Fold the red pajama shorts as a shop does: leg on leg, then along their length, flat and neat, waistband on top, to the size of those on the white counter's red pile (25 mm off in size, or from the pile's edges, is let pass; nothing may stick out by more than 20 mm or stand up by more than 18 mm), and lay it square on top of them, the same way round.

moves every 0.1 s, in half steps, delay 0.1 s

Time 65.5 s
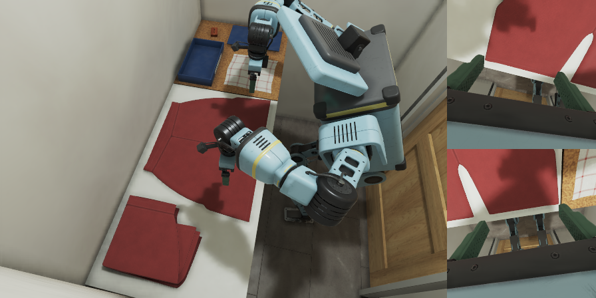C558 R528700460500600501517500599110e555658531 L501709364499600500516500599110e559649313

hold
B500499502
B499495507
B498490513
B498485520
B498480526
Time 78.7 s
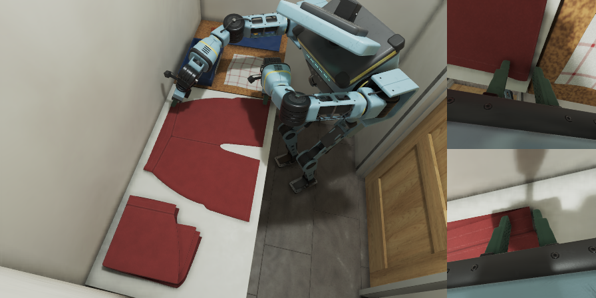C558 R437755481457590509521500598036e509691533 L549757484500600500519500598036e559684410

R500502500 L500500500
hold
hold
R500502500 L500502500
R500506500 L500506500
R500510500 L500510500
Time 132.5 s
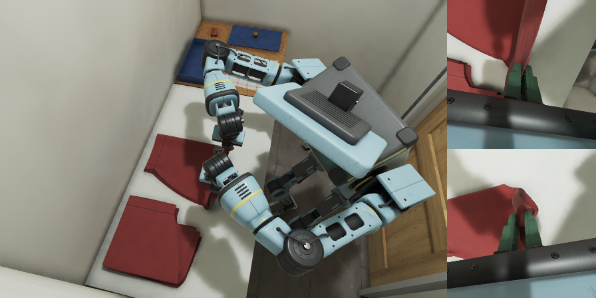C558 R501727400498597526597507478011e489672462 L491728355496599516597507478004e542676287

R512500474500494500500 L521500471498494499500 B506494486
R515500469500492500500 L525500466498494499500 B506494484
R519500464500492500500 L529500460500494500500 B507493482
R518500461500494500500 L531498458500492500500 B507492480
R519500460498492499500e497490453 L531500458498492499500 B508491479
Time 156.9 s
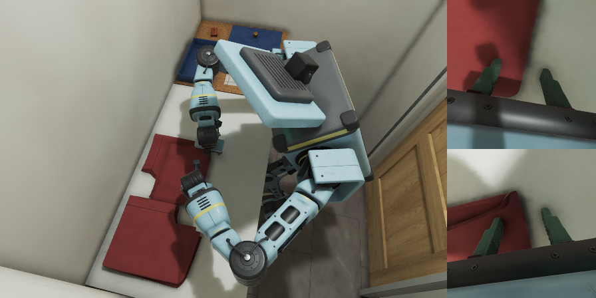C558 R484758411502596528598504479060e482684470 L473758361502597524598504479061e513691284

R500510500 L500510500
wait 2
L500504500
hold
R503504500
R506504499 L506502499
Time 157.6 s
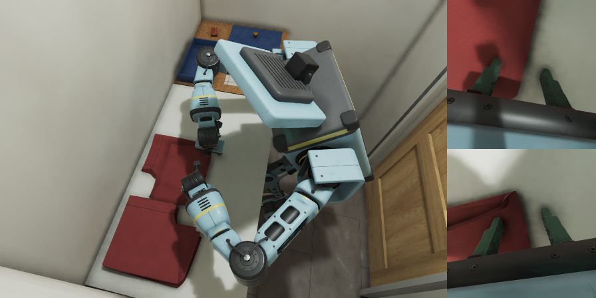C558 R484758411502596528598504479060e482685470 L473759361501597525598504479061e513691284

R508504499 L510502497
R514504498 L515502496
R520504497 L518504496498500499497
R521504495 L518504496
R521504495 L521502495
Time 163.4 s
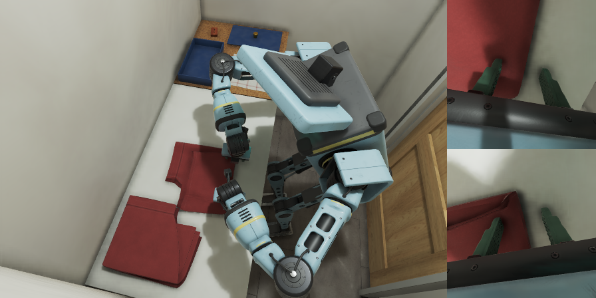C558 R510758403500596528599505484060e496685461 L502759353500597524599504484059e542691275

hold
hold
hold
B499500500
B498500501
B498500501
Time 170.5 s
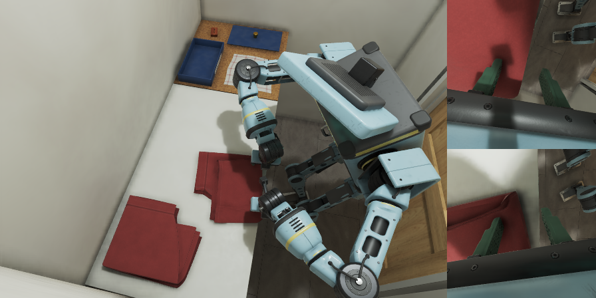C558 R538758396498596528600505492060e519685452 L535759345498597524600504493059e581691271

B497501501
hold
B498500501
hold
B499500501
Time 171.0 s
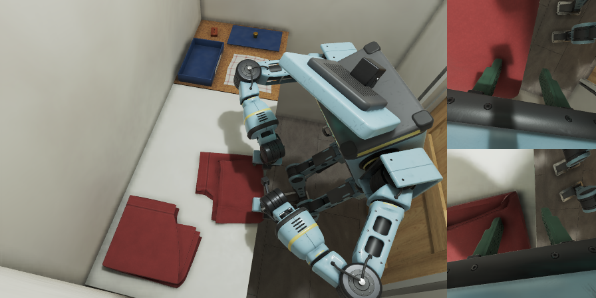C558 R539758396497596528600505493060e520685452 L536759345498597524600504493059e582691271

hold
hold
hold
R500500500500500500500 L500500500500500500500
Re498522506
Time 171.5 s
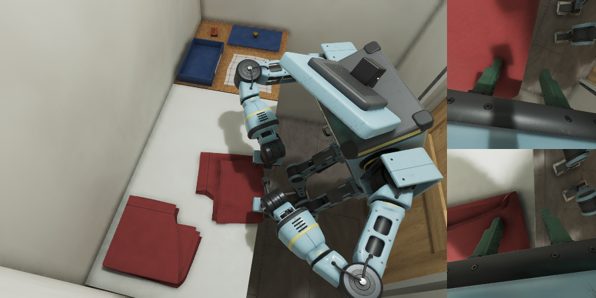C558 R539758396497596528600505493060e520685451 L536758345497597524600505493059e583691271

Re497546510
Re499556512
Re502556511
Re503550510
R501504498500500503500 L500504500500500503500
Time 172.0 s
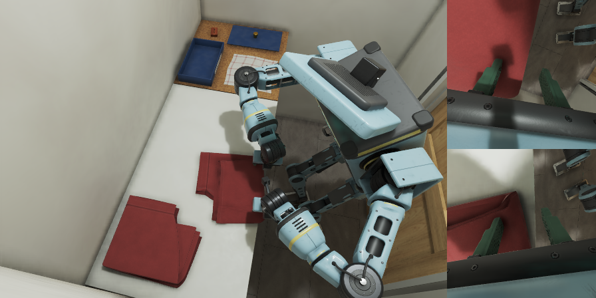C558 R539758396497596528600505493060e520698454 L536758345497597524600505493059e583691271

R503504500e500496497 L500504500501500506500
R506504499501502506500e500482490 L501502498501502508500
R508504499500502510500e501480486 L504504498501502508500
R511504498501502513500e501478481 L504506498502504511500
R511504498502504511500e502480480 L504506498501504513500
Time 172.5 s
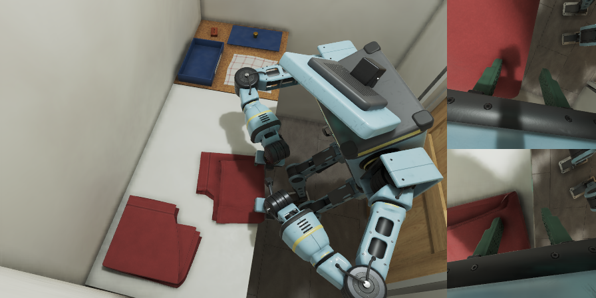C558 R541759395489595528599514491060e520694451 L536759345490596526599513491059e586692269

R512506497502506511500e504488478 L504504498501504513500
R515506496502506514500 L504504498502504514500
R515506496501504516500e507490470 L504506498501504516500
R515506496501504516500e508482469 L504506498501506516500
R514506498504506515500e511474461 L504504498504506515500
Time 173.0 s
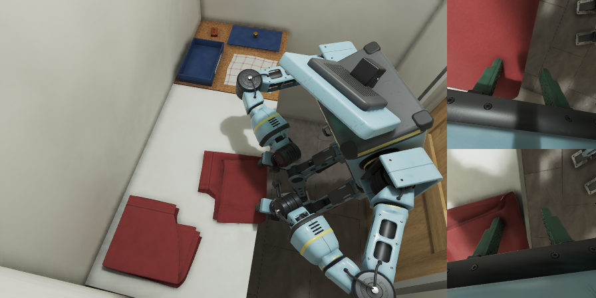C558 R544760394477593530595528487060e522690443 L538760344477593527595527487059e592694266

R514506498504506515500 L504504498503506517500
R515506496503506517500 L504506498503506517500
R514506498503506517500 L503506500503506517500
R512506497504506515500 L501506498503504517500
R512506497504504515500 L501506498505504516500
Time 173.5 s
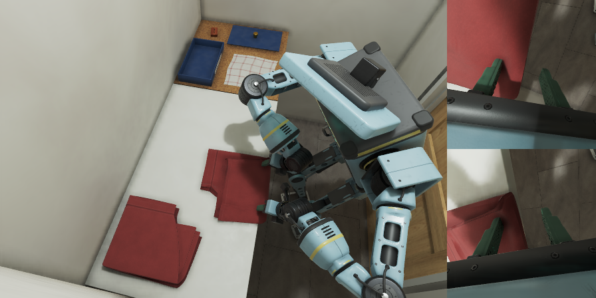C558 R548761393464587535588543483061e525688433 L538761344464588531589543483059e599696263

R510506497504504515500 L501504498505504516500
R508504499503504517500 L501506498503504517500
R506504499503502517500 L500506500503502517500
R503506500504502515500e512518479 L500504500504502515500
R502506501505502514500e509526484 L500504500504500515500
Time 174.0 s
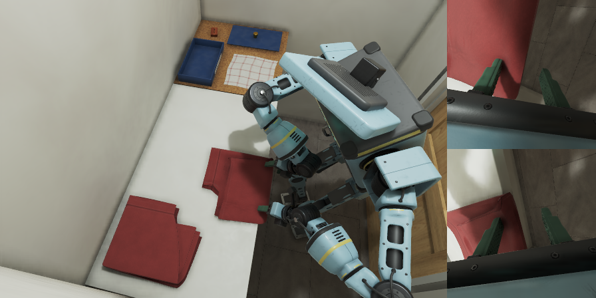C558 R549762393452579539580558482060e529690425 L539762344451580536580557482059e606699262

R500506500503500512500e508524486 L497504500504500515500
R500504500503500512500e508526489 L497504500503500512500
R500504500502500511500 L497502500503500512500
R499504502501500506500 L497504500503500512500
R500502500500500503500 L497504500502500511500
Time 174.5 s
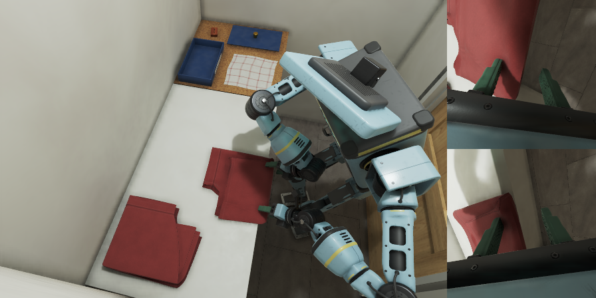C558 R549763393444572541573566483061e531694422 L538763344441571538572568484059e611701261

L497502500503500510500
L497502500503500507500
hold
L500502500499500502500
hold
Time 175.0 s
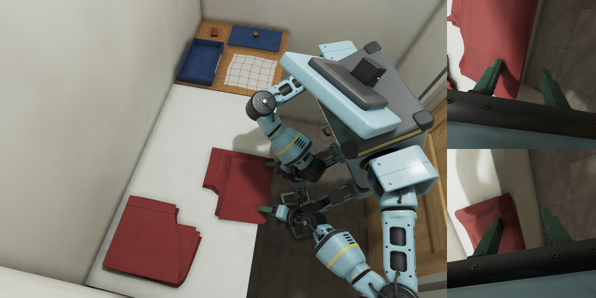C558 R549763393443571541572567483061e532694422 L538764344437567539568572484059e612703261

hold
R497498500500500497492 L497498500500500500493
R494496501500500497483 L494494501500500500484
R493494503 L493494503
R492498501501500498491 L493496503501500498492
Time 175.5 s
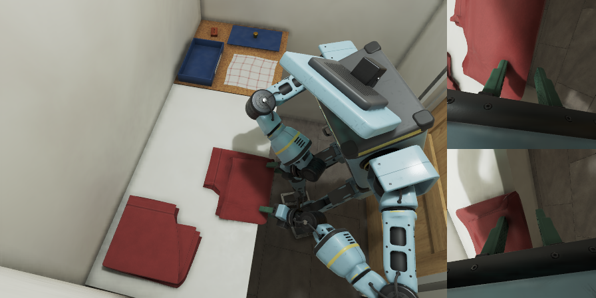C558 R549762393443572541573567483044e531693422 L537762344437567539567572484043e612702261

R490496503 L492496501
R493498503498500499494e496490505 L492498501498500499494
R492498501e496490505 L493496503
R492498501500500497494e496492505 L494498501501500498495
R493498503 L494498501
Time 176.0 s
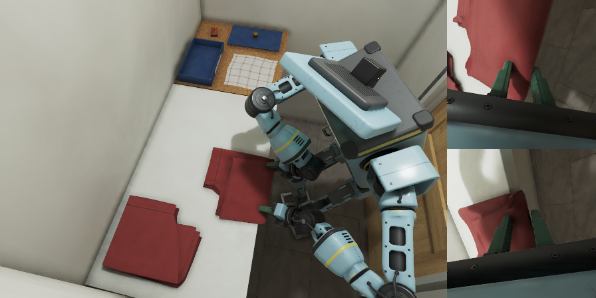C558 R547760393443572541573567483026e530691423 L535761344437567539568572485026e611702261

R493498503501500498495 L496498499500500500495
L497496500
R494498501500500500494 L497498500498500499494
R494496501e499488502 L497496500
R496496502500500500494e500482500 L497496500500500500492
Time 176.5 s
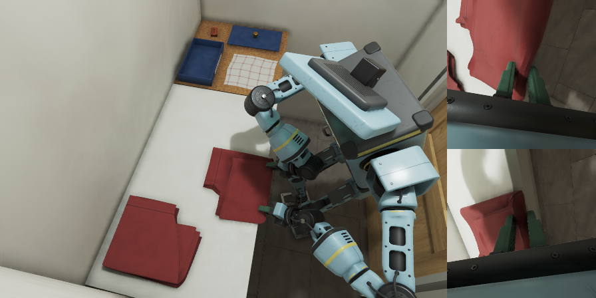C558 R546759394443572541573567484019e530689424 L535760345437567539568572484020e610702261

R496496502e500486500 L496496499
R496496502501500498495 L496498499501500498491
R496496502 L497496500500500500493
R496496502 L497496500
R497496500
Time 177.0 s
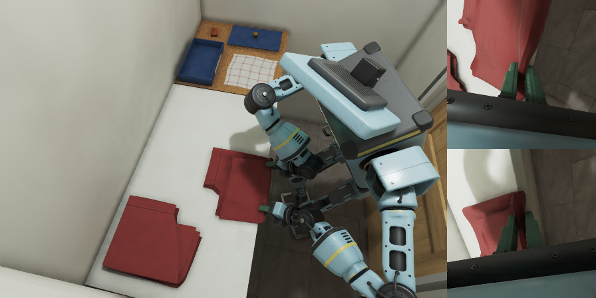C558 R545758394443572541573567484013e530687424 L534758345437567539567572484013e610701261

R497498500500502500497
R500500500498502499497
R500502500498500499490 L500500500500500500490
hold
R499500502500500500495 L498498499500500500495
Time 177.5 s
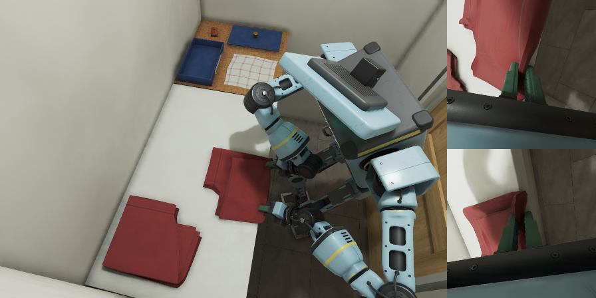C558 R545758394444572541573566483012e530687424 L534758345437567539567572484011e610701261

hold
hold
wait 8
R497496500e501486498 L497496500500500497500
R494490501500500497500e503476500 L494488501
R494484501 L494484501498500496500
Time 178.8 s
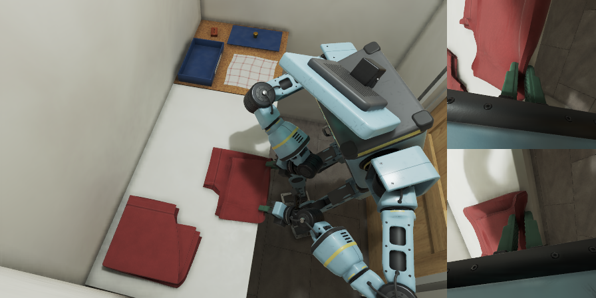C558 R545757394444572541573566483012e530684424 L534757345438568539568572484011e609700261

R493484503500500497500 L493484503499500494500
R490482503501500496500e493484513 L492482501499500494500
R489480502501500496500e497470510 L490478500498500496500e483482503
R492478501500500497500e500466510 L490476500499500494500e485480504
R490476500498500496500e500462510 L489474502499500494500e485480504
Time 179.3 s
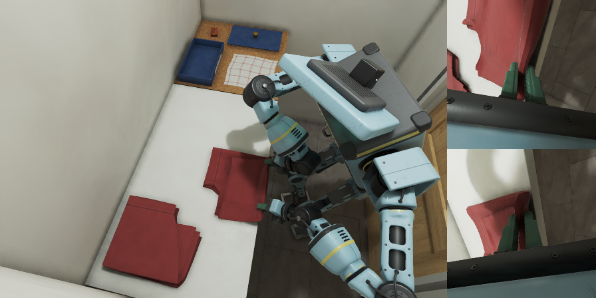C558 R542751394446574540575564483012e529677427 L531751345441571539571569484011e606696261

R489478502499502494500e502460511 L492480501497500493500e486488502
R488474503499502494495e505450511 L489474502497500493500e482486504
R486474502499500494495e507450510 L487472501497500493500e482482504
R486474502499500494495e503462517 L487472501499500494500
R486472502499500494500 L486472502499500494500
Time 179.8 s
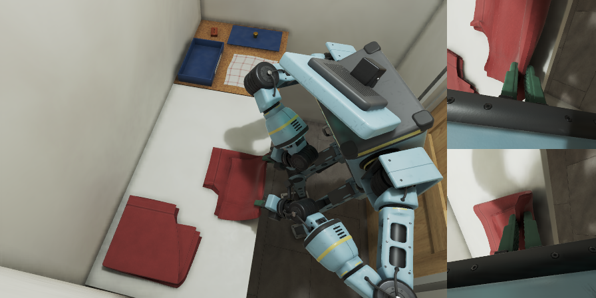C558 R539745395450577540578559482010e530665431 L528745345445575537575563483011e601692262

R484470501499500494500 L486470502499498492500
R483470503499498494500 L486468502497498490500
R483470503499498492500 L484468501497498490500
R482468501499498492500 L484468501497498490500
R479468502497498493500 L484466501499498492500
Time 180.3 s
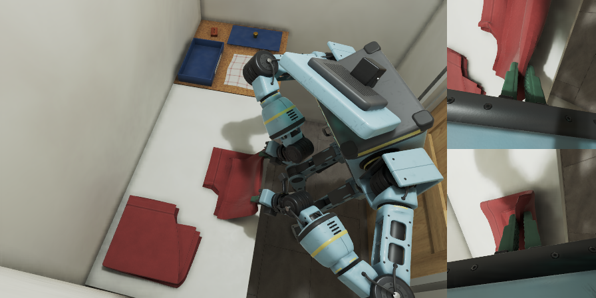C558 R535737395456581538583554482010e528661439 L524736346451580535581557483012e595687264

R479468502497498493500 L484466501499498492500
R479466502499498492500 L483466500497498490500
R479466502499498492500 L483466500497498490500
R476466502499498492500 L483466500498498489500e477474511
R477466501499498492500e501494513 L480466500497498490500e478472514
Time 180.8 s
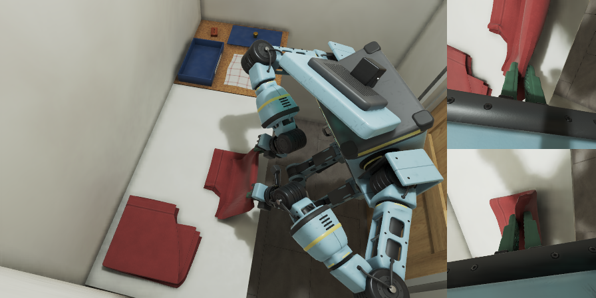C558 R530728396461585536586547483010e527658445 L520728346457584533585550483012e590683267

R477466501499498492500e501486523 L480466500497498490500
R475466504499498492500 L481466499499498492500
R473466503497498493500 L483466500500498490500
R472466502499496492500 L480464500498496489500
R472466502499494492500 L480464500497494490500
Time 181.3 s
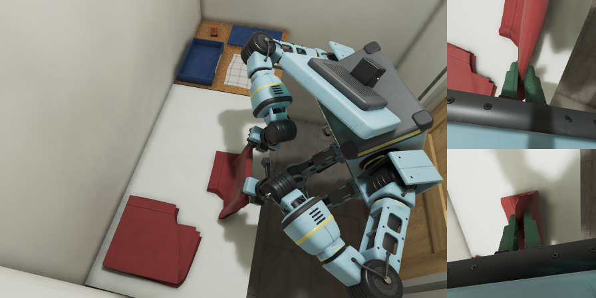C558 R522718396467588533591539485010e527655453 L514717346466589531590540485012e582675272

R472464502499494492500 L480464500499494492500
R472464502500494493500 L480464500500494490500
R470464500500494493500 L480464498498494489500
R468466499499494492500 L480466498497494490500
R468468499499496492500 L478468499499494492500e481474523
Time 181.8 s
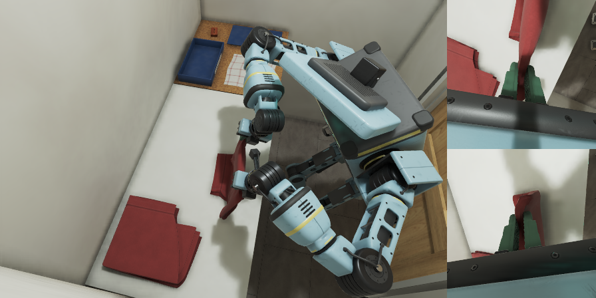C558 R514708396473591531594531490010e527653456 L508708346473592528595531490012e576670278

R469470502500496493500e508484503 L480470500500494490500
R470474500499494494500e512476501 L481470499499494492500
R470476498499494494500e508484499 L481474499499494492500
R468478499500494493500e504494498 L480478498499494492500
R467482501500492493500 L481482499499494492500
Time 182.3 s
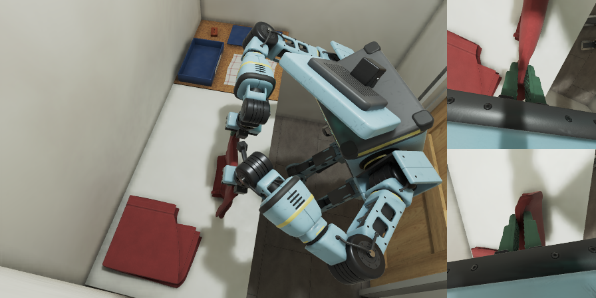C558 R505701396478593529597524494010e529650456 L503700346480595525597522495012e571665284

R470484500499492494500 L483484500500492493500
R471486499499492494500 L483484500500492493500
R471486499501492496500 L484486498500492493500
R470488500501494496500 L484488498500492493500
R471490499501494496500 L484488498500494493500
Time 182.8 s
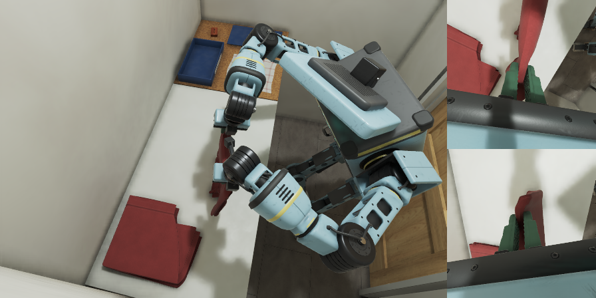C558 R497696396482594527598518502010e529651454 L498696346485596524599515502012e567662290

R474492498501494496500 L486490499500494493500
R476492500500494497500 L486492499499494494500
R476492500500494497500 L486492499499494494500
R478494499500496497500 L488494499501494496500
R481496499500496497500 L491496499500496497500
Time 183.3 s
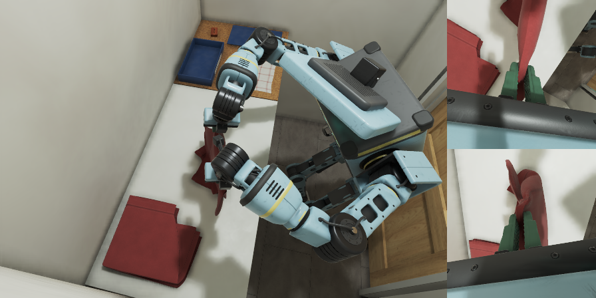C558 R490694396484595526599515507010e528652452 L494694346490597524599509507012e563661294

L494498498
R497498500
hold
hold
hold
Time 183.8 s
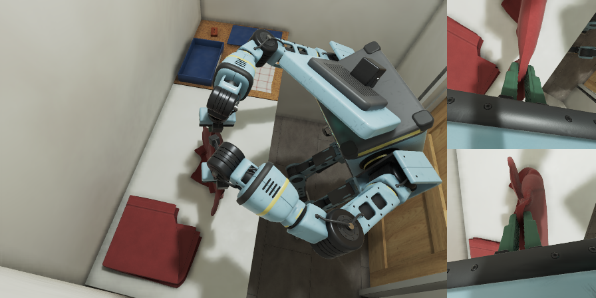C558 R488694396485595526599513509010e528653451 L493693345491597523599507509012e562661296

L500498500501500498500
hold
hold
hold
hold
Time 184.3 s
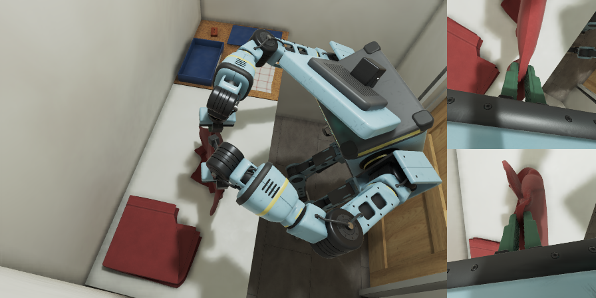C558 R488694396485595526599513509010e528653451 L493693345491597524599507509012e562661296

hold
hold
hold
hold
hold
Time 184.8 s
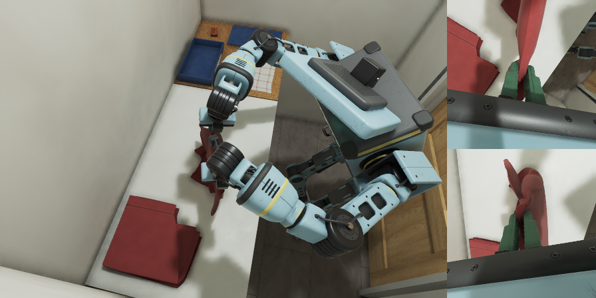C558 R488694396485595526599513509010e528653451 L493693345491597524599507509012e562661296

hold
hold
hold
hold
hold
hold
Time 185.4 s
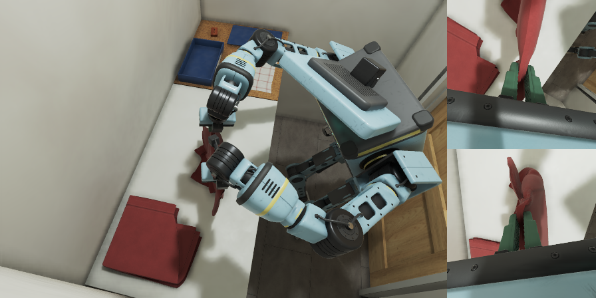C558 R488694396485595526599513509010e528653451 L493693345491597524599507509012e562661296

hold
hold
L501502498
R506504499 L504504498499500502500
R510508500502502501500 L506508499500502503500
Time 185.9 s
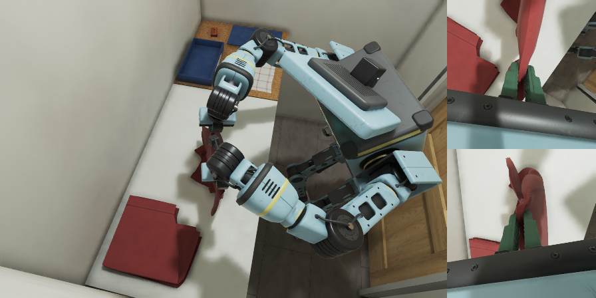C558 R488694396485595526599513509010e528653451 L493693345491597523599507509012e562661295

R513510499502504501500 L508512499499504504500
R513512499 L508514499499504504500
R516514499500504503500 L510514497499502504500
R517516497 L510516497501504506500
R517518497500504503500 L510518497501504506500
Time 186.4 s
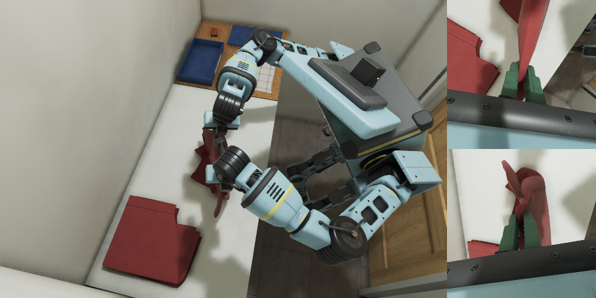C558 R492698395484595527599515506010e528653452 L495697345487596524599512506012e565664291

R520520497499504502500 L512520497499504504500
R521522498499504502500 L512520497499504504500
R521522498500506503500 L512522497501504506500e518506479
R521524498500506503500 L514524498501504506500
R524526498500504503500 L515524496500506507500
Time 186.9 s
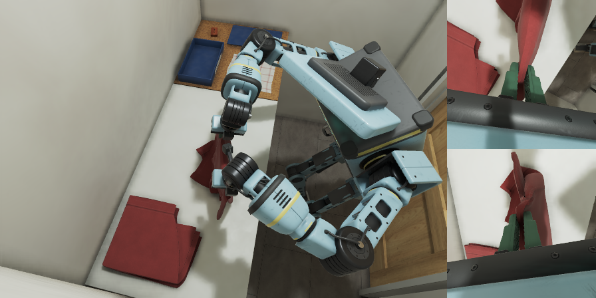C558 R498704395482595527598518501010e527655454 L499704344483596524599517502012e569666286

R527528497499504504500 L515528496500506507500
R527528497499506504500 L517528497500506507500
R525530496501506506500 L518530496500506507500
R528532496503506507500e500502493 L518532496500504507500
R531532495501506508500e502498494 L518534496503504507500
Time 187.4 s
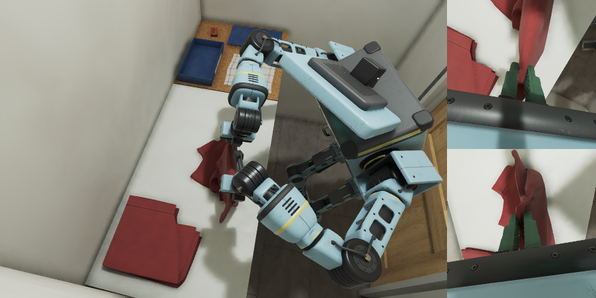C558 R505713394479593529597523496010e526656454 L503712343478594525597524497012e574671280

R530534497500506507500e499504494 L520534497501506508500
R530536497500506507500e499506492 L520536497501506508500
R531538495500506507500 L521538495500506507500
R531538495501506508500 L521538495500506507500
R531538495501506508500 L520536497501506508500
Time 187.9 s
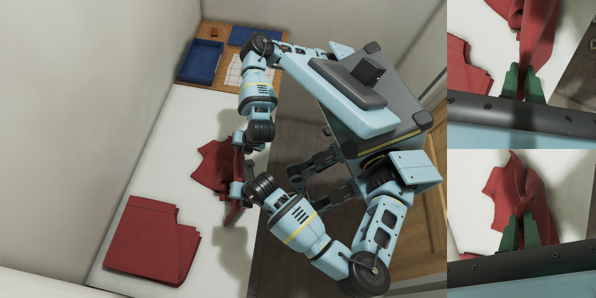C558 R513723393473591530595531491010e526657451 L509722342472592527595531491012e580677274

R531536495501506506500 L518536496501506508500
R528536496501506506500 L518538496501506508500e523514485
R527536497501504508500 L518536496500504507500
R527536497501504508500 L520534497501504506500
R525534496501504506500 L517534497501504506500
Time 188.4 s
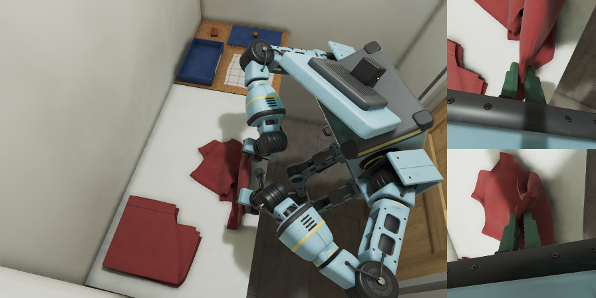C558 R521733392468589533592538487010e526660446 L514732341467590529591538487012e586682269

R524532495501504506500 L515534496501504506500
R522532496501504506500 L515532496501504506500
R522530496501504506500 L514530498503504507500
R521530498501504506500 L516530499501504506500
R520528497501504506500 L514528498501504506500
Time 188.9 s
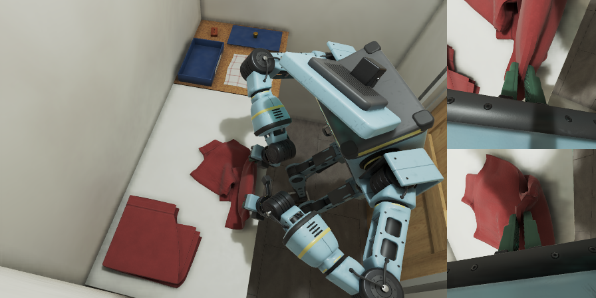C558 R527742390464587535589543484010e527664439 L518741341463587531589544484012e590687267

R518526499 L512526497501502506500
R517526497502502504500 L511526498502502504500
R517526497501504506500 L511524498500502503500
R515522496 L511522498499502504500
R513520499500502503500 L510520500501504506500
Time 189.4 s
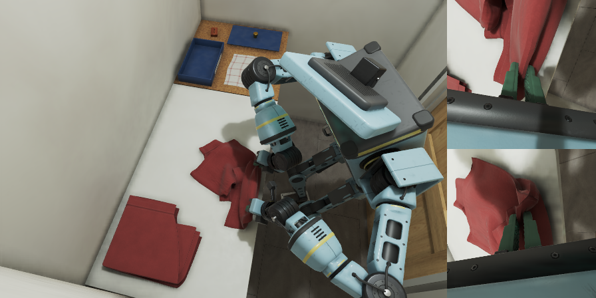C558 R532748390462585536587547482010e528668434 L522748340460585533586548482012e594690265

R513520499502502504500 L508520499
R511516498500502503500 L507518497500502503500
R508514499500502503500 L507514497
L503508500
hold
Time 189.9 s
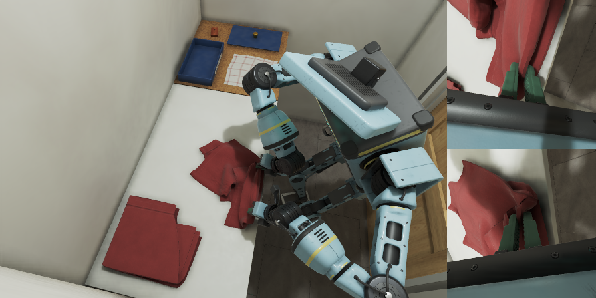C558 R535753389460584537585549481010e529671431 L523752340458584534585550481012e597692264

L500500500
hold
R500500500500500500510
R500502500500500500509
hold
R500500500500500500497
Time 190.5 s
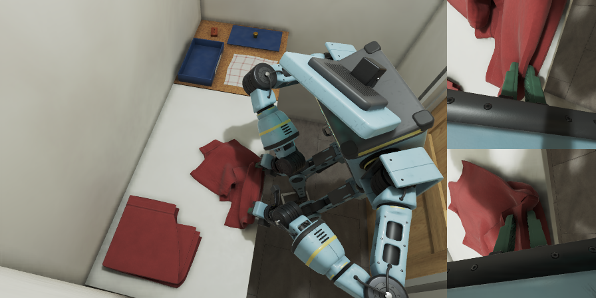C558 R534753389460584537585549481019e529671431 L523752340458584534585550481012e597692264

R500500500500500500491
hold
R500500500500500500507
hold
hold
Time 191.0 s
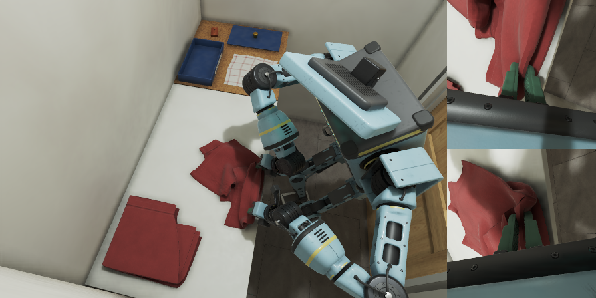C558 R534753389460584537585549481018e529671431 L523752340458584534585550481012e597692264

hold
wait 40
R500500500500500500507
hold
R500500500500500500504
hold
